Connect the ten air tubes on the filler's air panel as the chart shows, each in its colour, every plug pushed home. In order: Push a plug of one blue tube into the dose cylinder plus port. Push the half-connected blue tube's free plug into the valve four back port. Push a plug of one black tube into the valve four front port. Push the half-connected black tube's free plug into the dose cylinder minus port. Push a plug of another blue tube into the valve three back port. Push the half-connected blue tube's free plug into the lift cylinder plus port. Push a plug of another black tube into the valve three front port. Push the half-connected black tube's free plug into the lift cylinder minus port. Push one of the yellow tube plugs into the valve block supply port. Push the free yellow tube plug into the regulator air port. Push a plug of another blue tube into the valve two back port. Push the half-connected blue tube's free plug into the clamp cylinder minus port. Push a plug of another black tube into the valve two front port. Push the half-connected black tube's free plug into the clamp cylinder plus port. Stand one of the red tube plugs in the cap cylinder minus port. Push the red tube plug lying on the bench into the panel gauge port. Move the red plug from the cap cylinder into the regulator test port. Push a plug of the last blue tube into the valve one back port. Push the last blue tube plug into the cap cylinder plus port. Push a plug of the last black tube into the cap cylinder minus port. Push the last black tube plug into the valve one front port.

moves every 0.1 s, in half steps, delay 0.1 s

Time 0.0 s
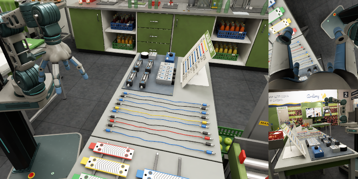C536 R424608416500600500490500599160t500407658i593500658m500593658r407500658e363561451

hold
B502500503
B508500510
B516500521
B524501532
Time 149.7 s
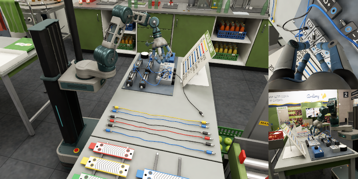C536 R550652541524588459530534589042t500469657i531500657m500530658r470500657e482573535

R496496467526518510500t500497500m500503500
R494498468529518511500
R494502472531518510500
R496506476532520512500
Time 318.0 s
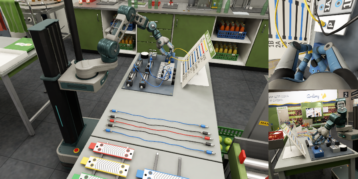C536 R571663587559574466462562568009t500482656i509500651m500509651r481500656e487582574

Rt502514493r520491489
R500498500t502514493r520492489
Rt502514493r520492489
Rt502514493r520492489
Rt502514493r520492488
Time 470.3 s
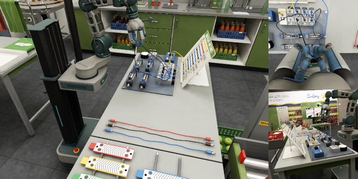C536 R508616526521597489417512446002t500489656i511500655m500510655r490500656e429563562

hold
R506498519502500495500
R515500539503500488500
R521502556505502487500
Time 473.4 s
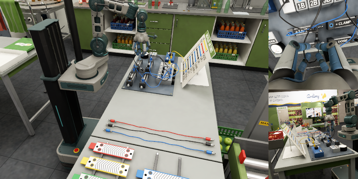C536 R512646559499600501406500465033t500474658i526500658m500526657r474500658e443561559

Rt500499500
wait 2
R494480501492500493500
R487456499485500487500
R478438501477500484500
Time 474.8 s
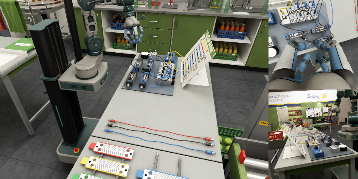C536 R501622555520593468406509467034t500474658i526500658m500526657r474500658e425561563

R500500500498500501500
hold
hold
hold
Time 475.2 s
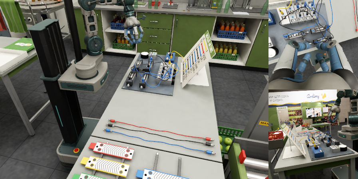C536 R501622555520592467406509467034t500474658i526500658m500526657r474500658e426561563

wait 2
R503508497500490504500t500498500i502500500m500502500r497500500
R506516493502480510500
R509520491506474513500t500498500i502500500m500502500r498500500e495500498
R511522491506470513500
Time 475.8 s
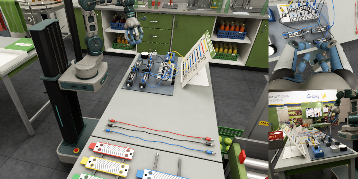C536 R502625554518594470409504458037t500472658i528500658m500528657r472500658e426561563

R509524491507466515500
R511524491509466516500
R513524490511468515500
R511524491511470515500
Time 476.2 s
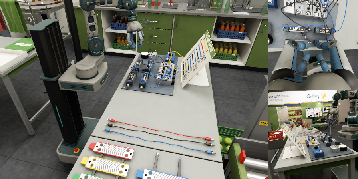C536 R505630552514597479422497438038t500471658i528500658m500528657r471500658e428561561

R511526491511470515500
R513528490511470515500
R512528488514470516500
R511530491514470518500
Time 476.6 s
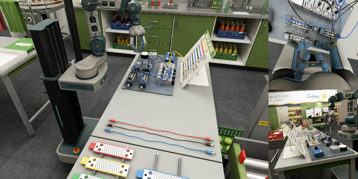C536 R507636551506599488439494421038t500471658i528500658m500529657r471500658e434561560

R513534490514472518500
R513538490514472518500
R513544490515474519500
R515552489515476519500
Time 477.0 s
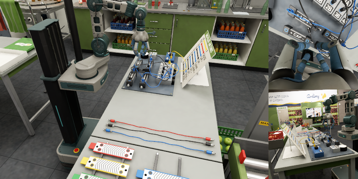C536 R509644549493600498458495410038t500471658i528500658m500529657r471500658e446561557

R516556491513476520500
R514554492513478518500
R510548493510486513500
R506538495506494508500
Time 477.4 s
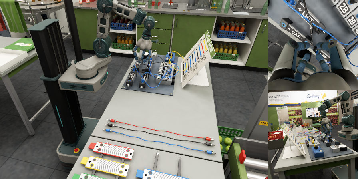C536 R512655548478597505474499403038t500471658i528500658m500529657r471500658e462563552

R501520497503498503500
R500506500
R500500500500500500500
R500500500
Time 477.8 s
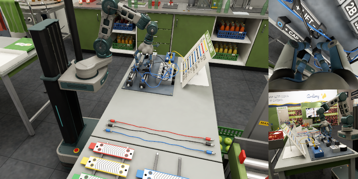C536 R512659547475597506476500403038t500471658i528500658m500529657r471500658e465563551

hold
R499496498t500505500i495500500m500496500r505500500
R494476496498506496500
R490456492494514492500t500505500i495500500m500496500r505500500
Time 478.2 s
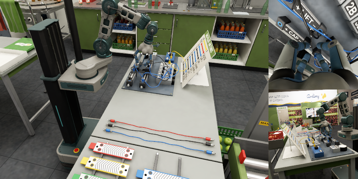C536 R512658547475597506475500403035t500474658i527500658m500527657r473500658e463563551

R477448484492524488500t500502499i498500499r502500499
R470454478491530489500t500505498i493500497m500493498r507500497
R467464471491534489500t500502499i497500499m500498499r503500499
R465472470491536491500t500505498i493500497m500493497r507500497
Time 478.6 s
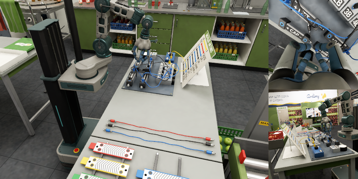C536 R508648543485599504457498410024t500479656i521500656m500522657r479500656e449561554

R464480468492538493500t500507497i490500495m500490495r510500495
R466486467492538493500t500507497i489500495m500490495r511500495
R467494466492536493500t500495502i506500503m500505503r494500503
R467500465494536492500
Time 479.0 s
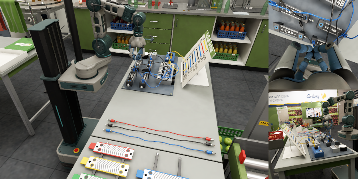C536 R500645536493600502434497425009t500485654i512500652m500513652r488500652e438561558

R468506462496536491500r490500505
R470516463497536493500m500504502
R478534470497526497500
R487552480497514499500
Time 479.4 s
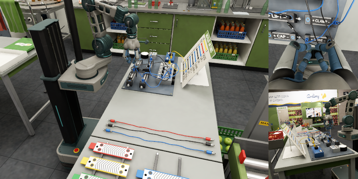C536 R494647528500600501416500445026t500477657i522500657m500522657r478500657e434562561

R493562490499506498500
R497560499
R500546509
R502530514e513494499
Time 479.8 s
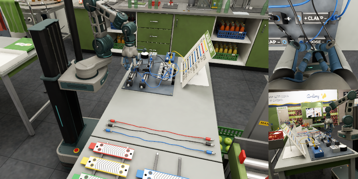C536 R493660526500600501414500449026t500477657i522500657m500522657r478500657e438561559

R501514513t500500501
hold
hold
hold
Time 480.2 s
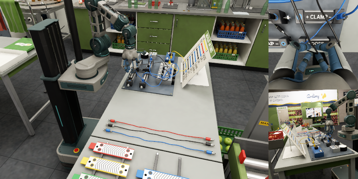C536 R493662528501600500414501449026t500478658i522500657m500522657r478500657e439561559

hold
Rt500506500i496500500m500495500r505500500
hold
Rt500506500i495500500m500495500r505500500
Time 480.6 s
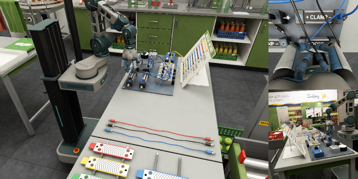C536 R493662528501600500414501449021t500480658i521500657m500521658r480500658e439561559

Rt500506500i495500500m500495500r505500500
Rt500506500i495500500m500495500r505500500
Rt500506500i495500500m500495500r505500500
Rt500506499i495500500m500495500r506500500
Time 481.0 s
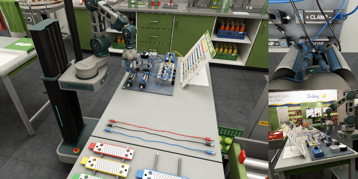C536 R493662528501600500414501449009t500487658i515500657m500515658r485500658e439561559

Rt500507499i495500500m500495500r506500499
Rt500502499i495500500m500495500r507500499
Ri494500500m500494500r508500499
Ri493500499m500493499r509500498
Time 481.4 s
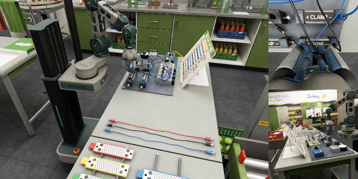C536 R493662528501600500414501449004t500488659i512500659m500511659r486500659e439561559

Ri492500499m500492499r504500498
Ri491500498m500491498
Rt500505498i494500497m500493497r508500496
Rt500509496i487500493m500487493r515500494
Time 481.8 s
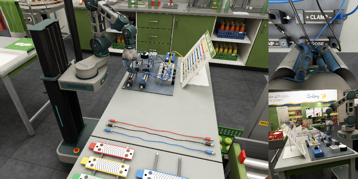C536 R493662528501600500414501449004t500487659i511500661m500510661r487500660e439561559

Rt500513494i482500489m500481489r521500490
Rt500514493i479500488m500479487r523500488
Ri479500488
hold
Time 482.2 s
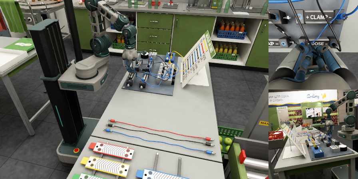C536 R493662528501600500414501449001t500489659i510500660m500509660r489500660e439561559

hold
R499480498
R500458496498498501500
R499442492498496501500
R500434491501492502500
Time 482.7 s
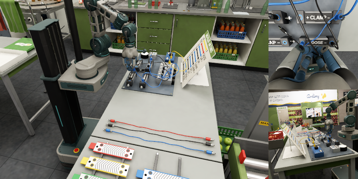C536 R493657528500600499415500448001t500489658i510500660m500509660r489500660e435561561

R501436488499482498500
R503446488498470496500
R503456488498464495500
R503466488498464495500
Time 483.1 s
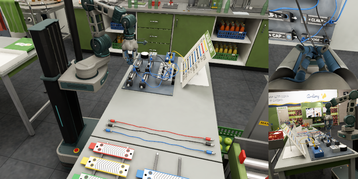C536 R493644526503600499425501434001t500489658i510500660m500509660r489500660e432562564

R503472488498464495500
R504474489496464495500
R504476489495462494500
R503480488496462495500
